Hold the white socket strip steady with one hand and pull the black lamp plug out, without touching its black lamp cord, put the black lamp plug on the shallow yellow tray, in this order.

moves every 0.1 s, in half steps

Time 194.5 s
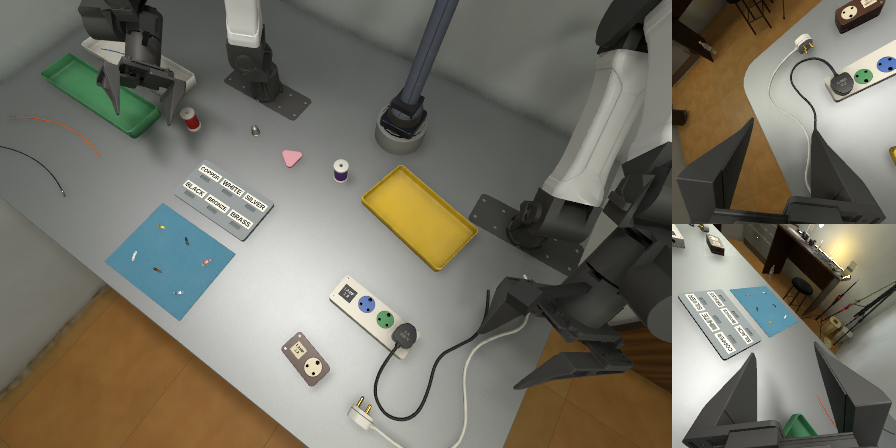C566 R416618352494539408427436478075 L548622256464583457479537590075

hold
R505500496500496503500 L499500502500504497500
R513500490504490508500 L497500500499510494500
R528500479506476519500 L493498502498520489500
R546498465510462530500 L485492504496532485500
R562496451512448544500 L479488504494544478500
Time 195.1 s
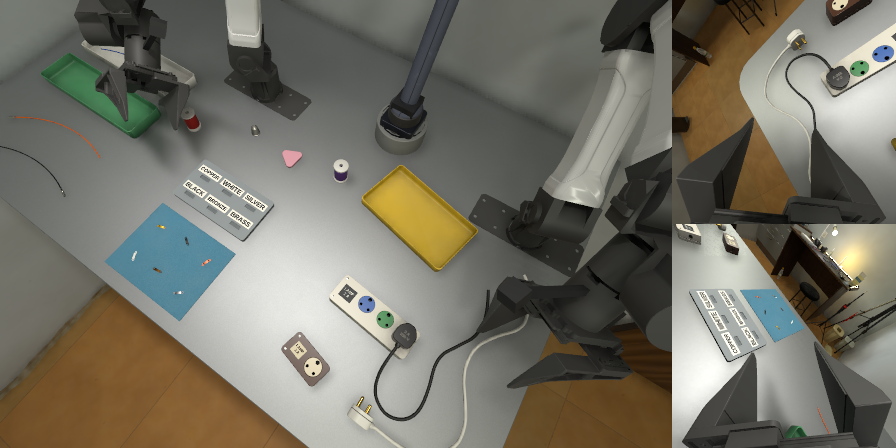C566 R421619349503541409436430467075 L547623256464585461492538592075

R576494439514438555500 L476488505492556474500
R583496433513430562500 L474490508492562471500
R586498432509426564500 L474490508493564470493
R584498431504426565500 L473492510493566470500
R586498429496426565497 L472492507492568471478
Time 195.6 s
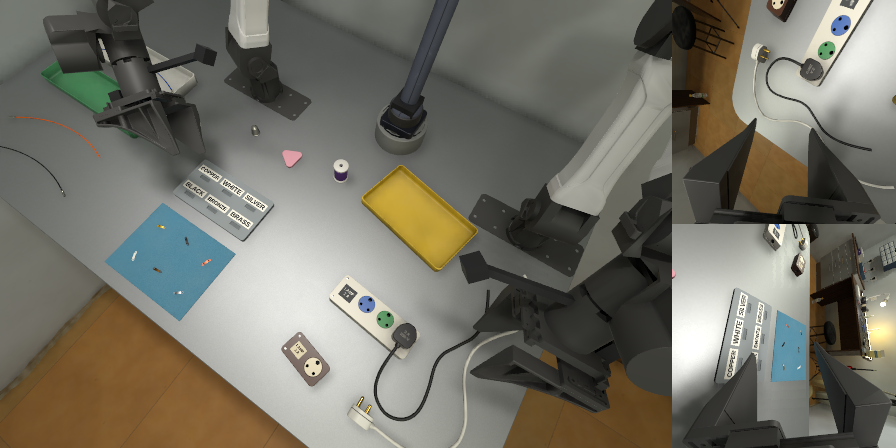C566 R441618333529555421498418443075 L541621259468591474544539581068

R586496429491426566500 L474494508492566474500
R584496431488424563500 L474494508494566475500
R583498430484424561500 L472496507494568475500
R586502429481424558500 L471498506495568476500
R586504429475424556500 L472500507495568476500
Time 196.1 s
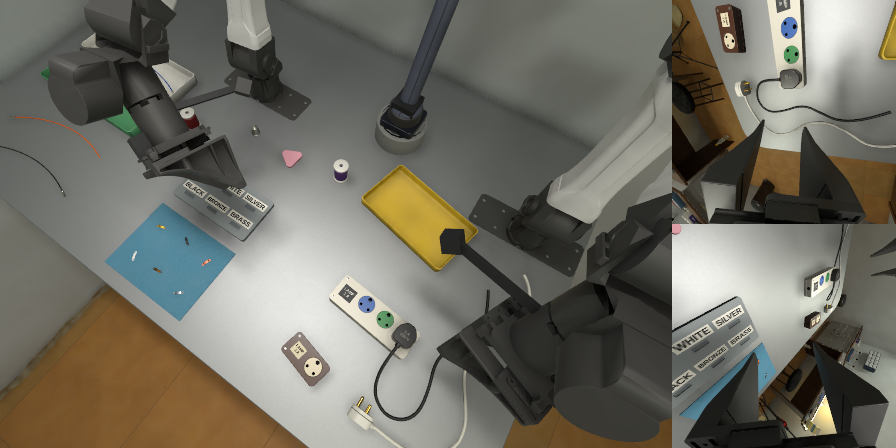C566 R461618317542565437565430471072 L536620261476596485586528543049

R587502428471422556500 L474502508496568479500
R586504425466422555500 L473502510496570479500
R586508425464424551500 L473504510497570480500
R588514426461424546500 L474508508500570480500
R591520423458424543500 L477512508500570480500
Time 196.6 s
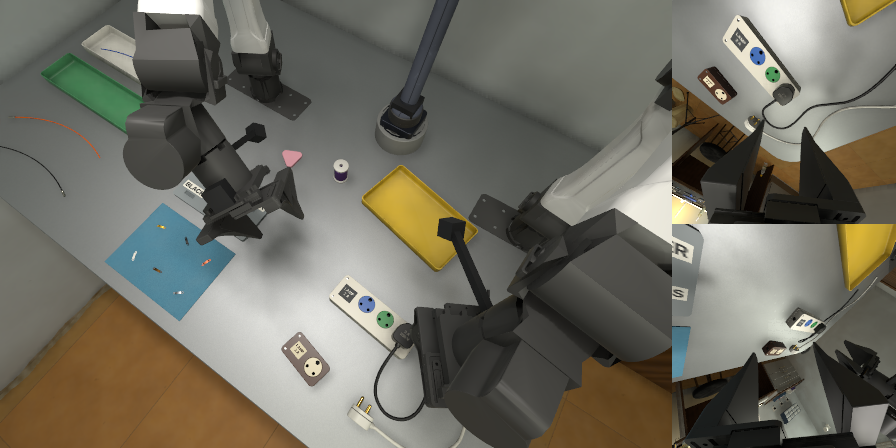C566 R482620300550569448586464535072 L530621264486599494599513490049

R591524423458432539500 L478516506500570483500
R584530428463442532500 L481518506500568483500
R572534437472454524500 L483522502501560486500
R560534447481470516500 L487524500501548488500
R546526459488482509500 L490522500502534491500
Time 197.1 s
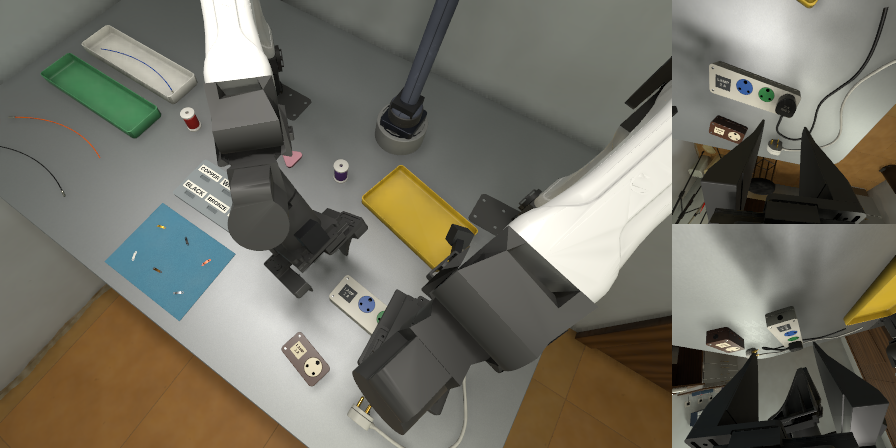C566 R500627286556569453567496574072 L527626265497600499583502444049

R529518472 L491516498501522496500
R517510480 L491510498500512497500
hold
hold
R504502491
hold
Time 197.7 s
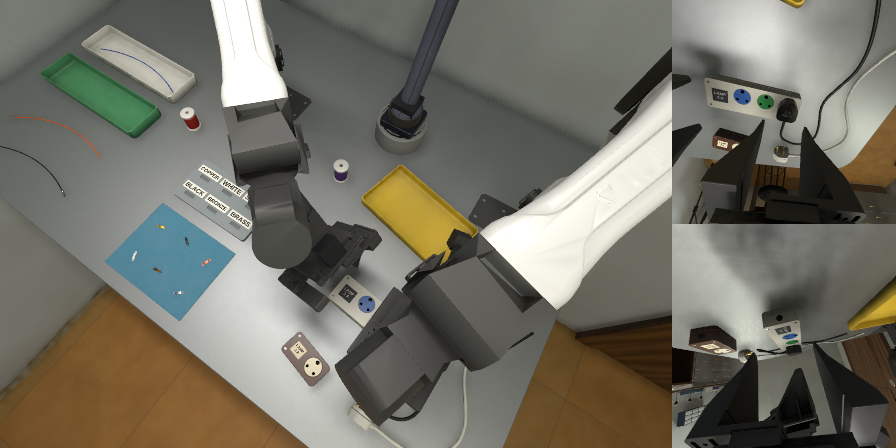C566 R503630283557569454564498577072 L526628266500600501578500437049

R512506487494498501500 L495506494500504500500
R523516480 L496512495502504497500
R538528473494498498500 L500524497506504495500
R550540467494498498500 L502536497510504493500
R551542466494498498500 L504544498513504492500
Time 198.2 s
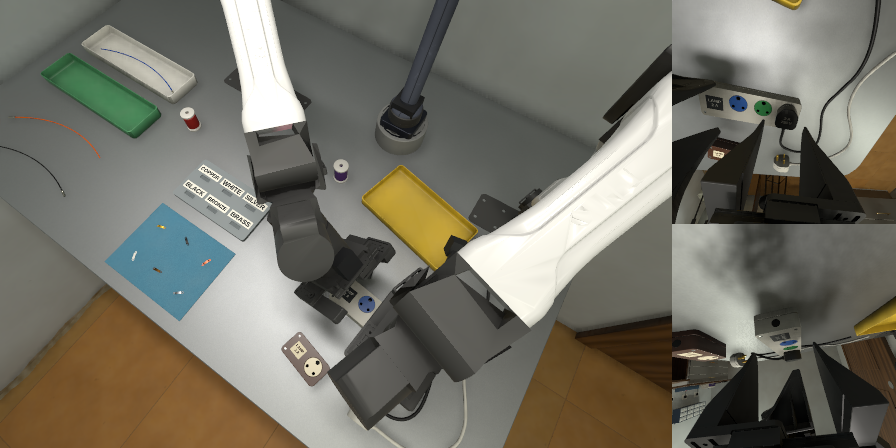C566 R510635279558566453563500578072 L527632266504600505576500436049

R541538468494500498500 L508548496513502492500
R529532474 L507546498510502493500
R521526478498500499460 L507542500
R515520484500500500460 L504534501
R510512490500502500460 L504526501
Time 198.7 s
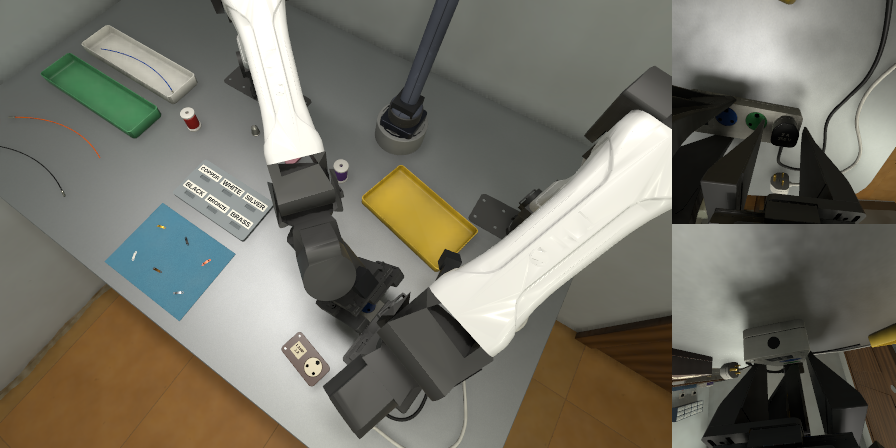C566 R514641275559565452563501578049 L527639265508599510576500435049

R506508495500500500460
R505508496500500500490
R505508496500500500490 L504512501503500500460
R506508495500500500490 L504512501503500500460
L506512502501500498460
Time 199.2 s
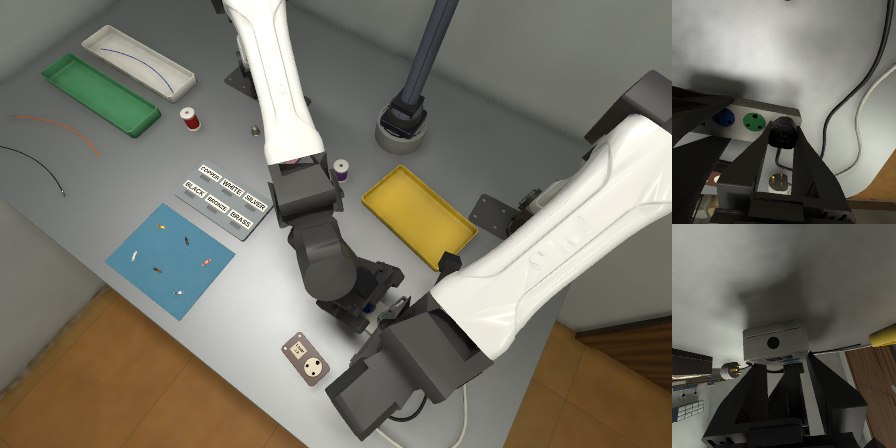C566 R515641275559565452563501578049 L528640265507599510576501435031

hold
R505508496 L503512502503500500500
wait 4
R480566543526502512500 L500502503
R455624594551506526500 L499494502500500500500
R428672646575508536500 L500484500499500502500
R398716699600510550500 L501472498499500504500
R373748762623510563500 L500462500498500506500
R349774814644510575500 L499450502
R343772822647512578500 L500440503497500508500
R341768821 L502430504
R341758818 L501420506496500509500
L502410507
L504404508494498511500
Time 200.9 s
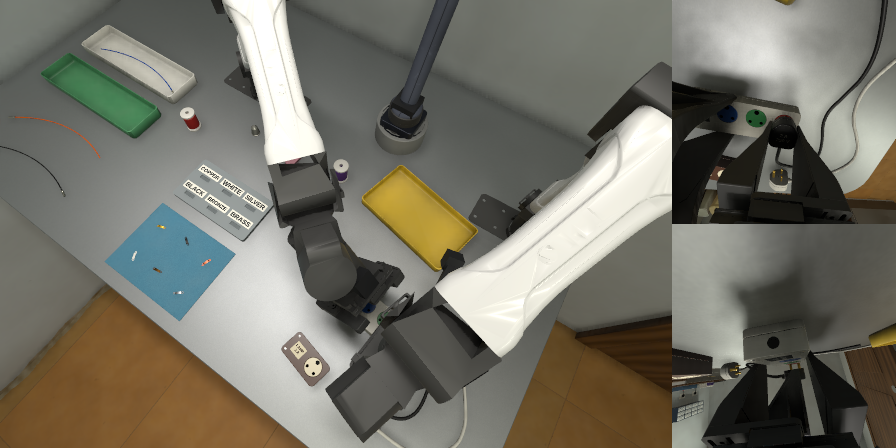C566 R514645277558568455562498578049 L528635265506599509576501435031

R346752807639512575500 L506420509
R369726757618510563500 L507456508502500501500
R399692697593510550500 L506482505508500493500
R429650642570508537500 L502488501506500492500
R454612591546506525500 L497490498505500494500
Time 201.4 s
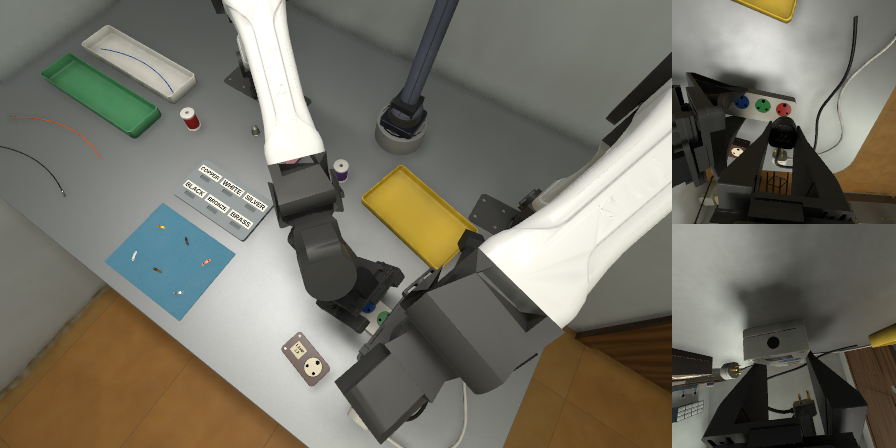C566 R514643276558567454563500578049 L529624266505600509576502435031

R476558545523504512500 L498492493
R495516514503502502500 L498494493
R498508509502500501500 L498496496500500497500
R497510510 L498498496
hold
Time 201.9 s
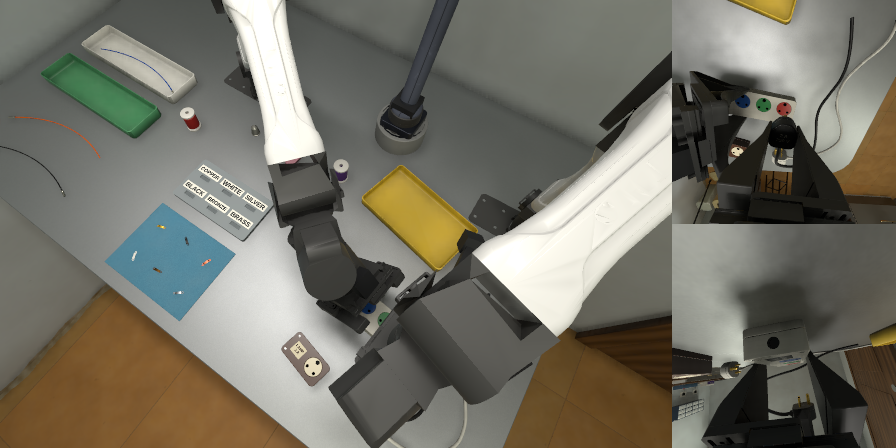C566 R515641275559565451563502578049 L528623266507599509576501435031

R498512513
R498512513503500502523
hold
hold
hold
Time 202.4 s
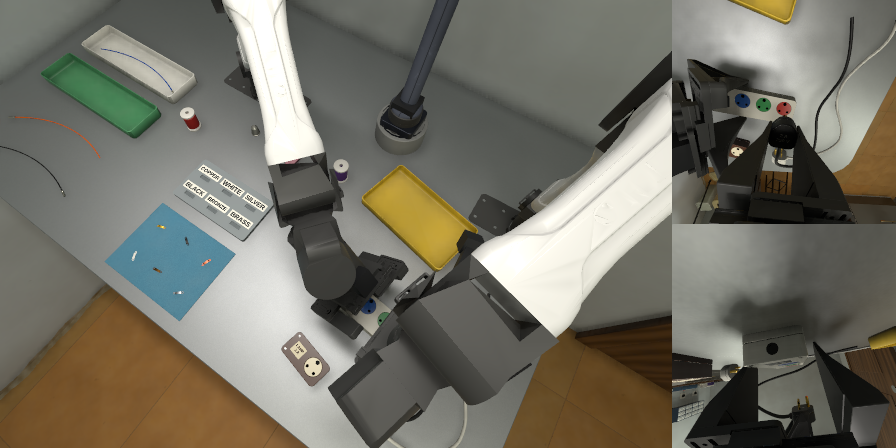C566 R514642275559565452563501578072 L528623266507599510576501435031

hold
R494494511
R485480516 L500498497
R472454531503506502500 L500494497
R452430544503512502500 L498492499500502500500
R426420555505526504500 L494488505500508500500
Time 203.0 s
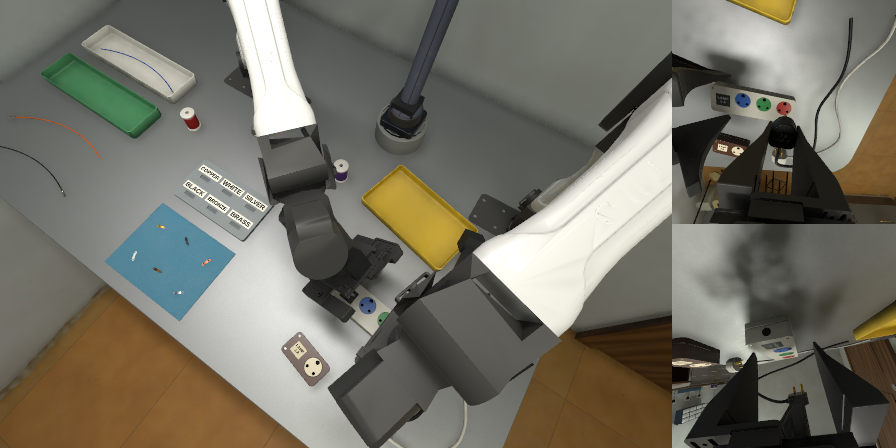C566 R509634281556567451566500575072 L528622266507599510576501435031

R408424563506540505500 L486486515500516500500
R399440577511550506500 L477482538498536499500
R398456586512556504500 L471482558498554499500
R396470592512558504500 L472488577500568500500
R395478593511558506500 L478492586499572502500
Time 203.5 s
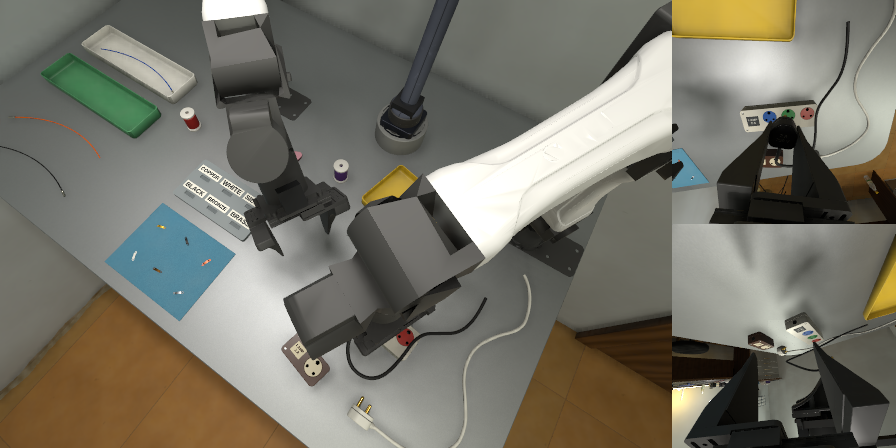C566 R486621298530573438590499543072 L523621277511599507548501412031

R399480591509556504500 L493500595499576502500
R409482584506550505500 L511508598497576500500
R431488566503538502500 L523518595498576499500
R452494547503528502500 L531526591498576499500
R474498528 L537536583498574499500
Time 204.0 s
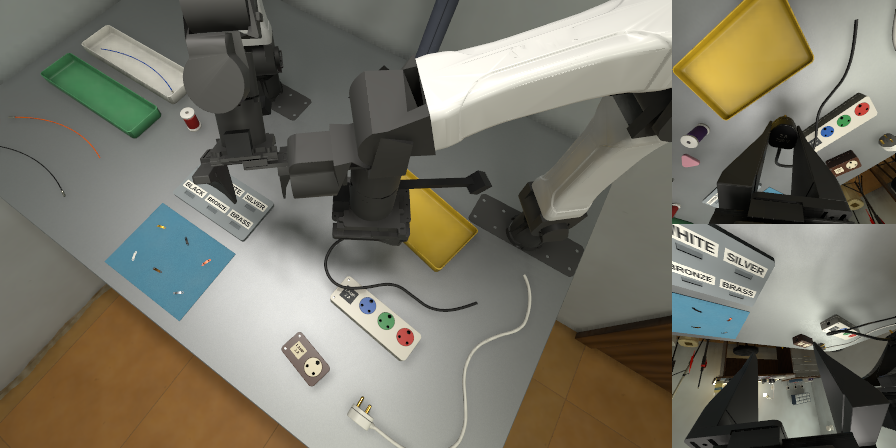C566 R470617313508575435599500513072 L526625299513599500488501401031

R485500516503508500500 L541542576498570499500
L542548561498556499500
L538550549497540500500
L533548532497522500500
L523542520499510502500
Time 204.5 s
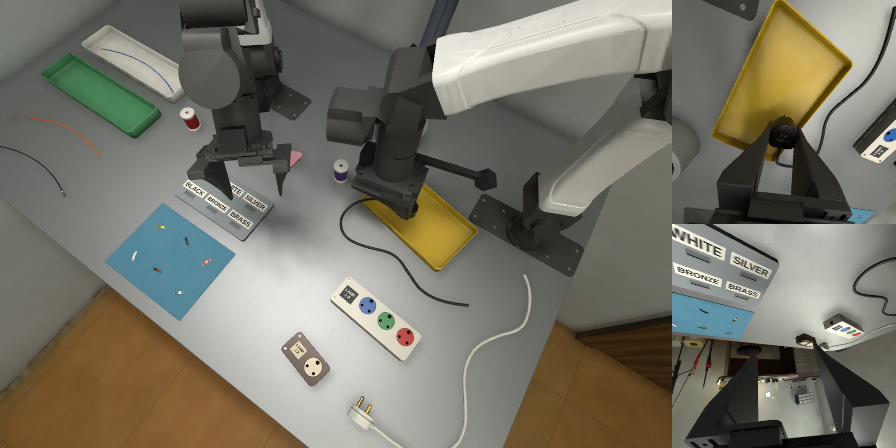C566 R469617313507575434599500512072 L534637312513599495455501411031

L513536510499504502500
L506530505
L503520502
L503516500
hold
hold
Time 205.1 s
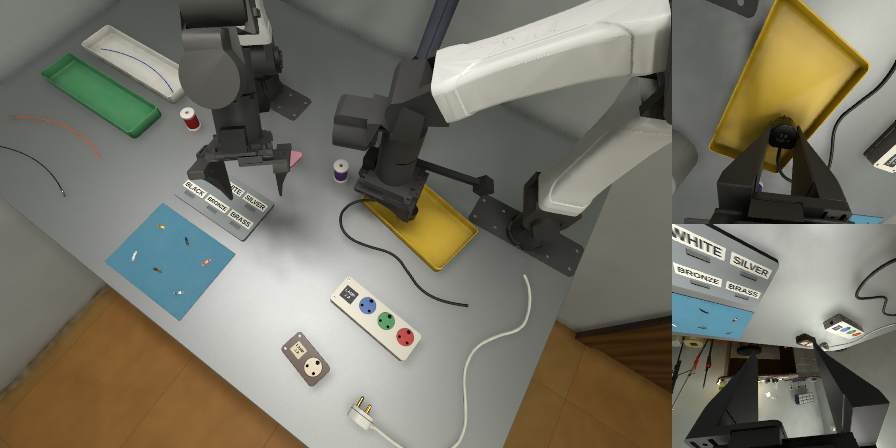C566 R469617313507575434599500512072 L535641312511599495454501411031

L504510501498500499531
hold
hold
hold
L500506500
L500496500
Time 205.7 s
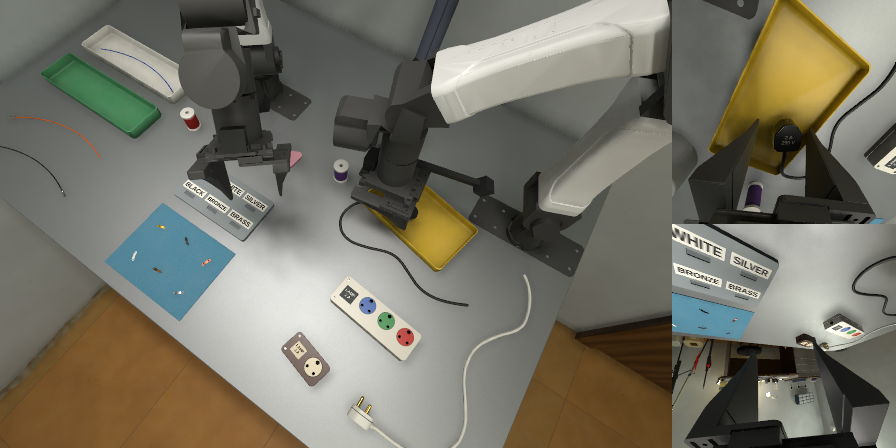C566 R469617313507575434599500512072 L535641312512599495454501411062

L498482499499498502503
L493458500500492510500
L481438498502486521510
L473426492504476535500
L472430487505468544500
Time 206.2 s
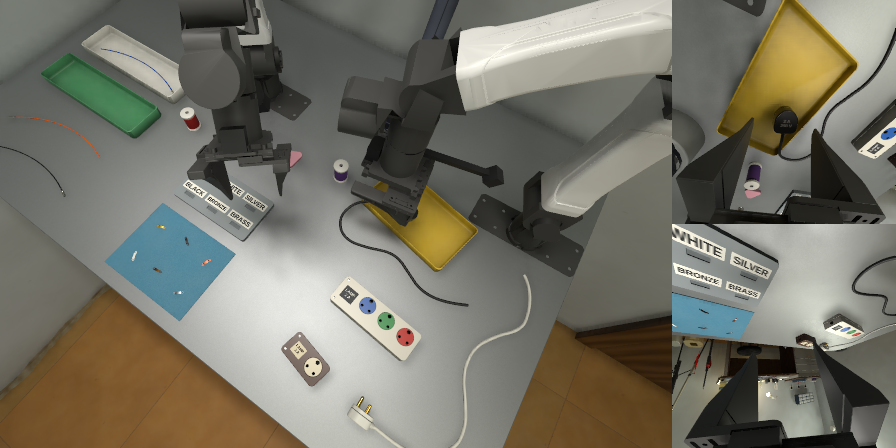C566 R469617313507575434599500512072 L534633312503600497461499408075

L472436481506462549500
L467442478506462552500
L465448474508460553500
L467452470506460552500
L472456474507462548500
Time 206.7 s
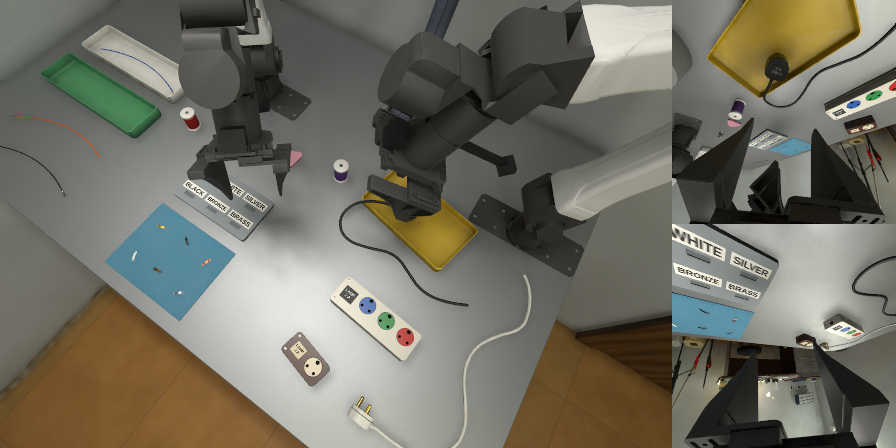C566 R469617313507575435599500512072 L525620308462593500490496401075

L475460476505466544500
L481470478502474534500
L489480482500480523500
L495490486499488512500
hold
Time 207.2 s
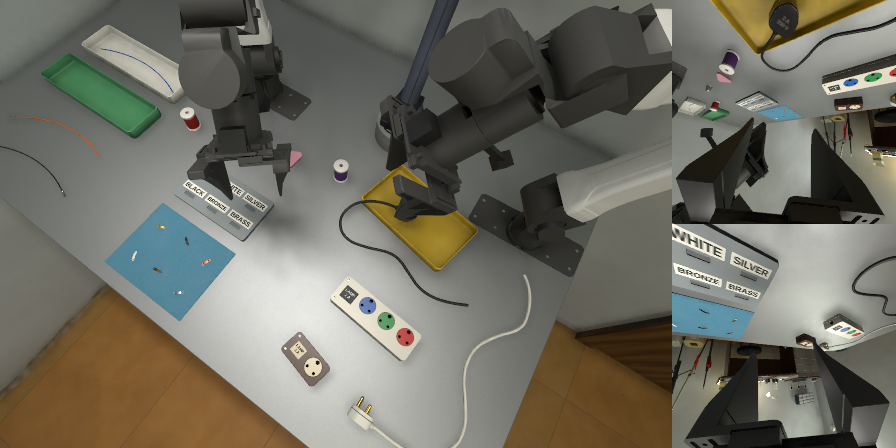C566 R469617313507575435599500512072 L521613306441581496508501400075

hold
hold
hold
hold
hold
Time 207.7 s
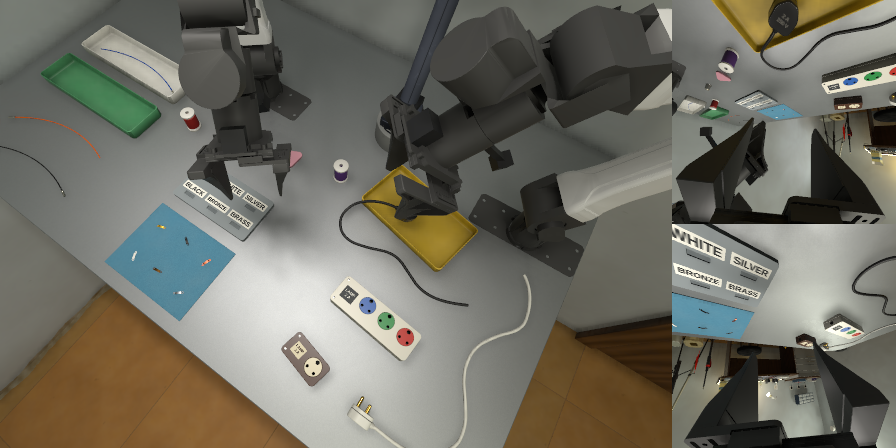C566 R469617313507575435599500512072 L521612305441581496508500400075

hold
hold
hold
hold
hold
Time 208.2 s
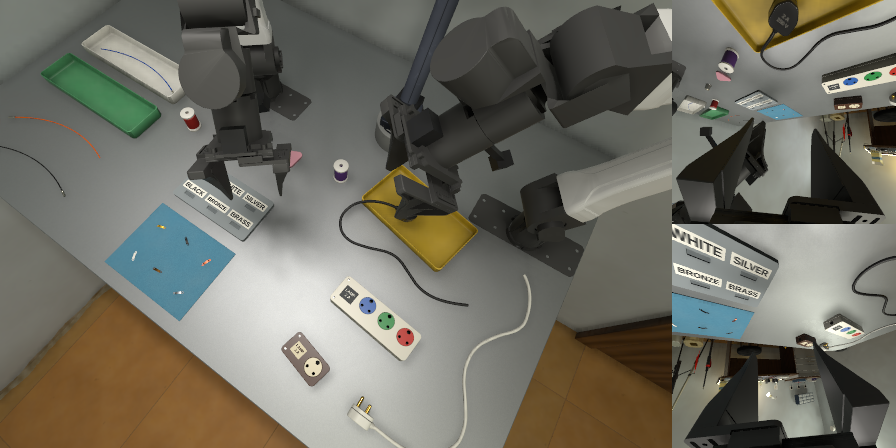C566 R469617313507575435599500512072 L521612305441581496508500400075

done
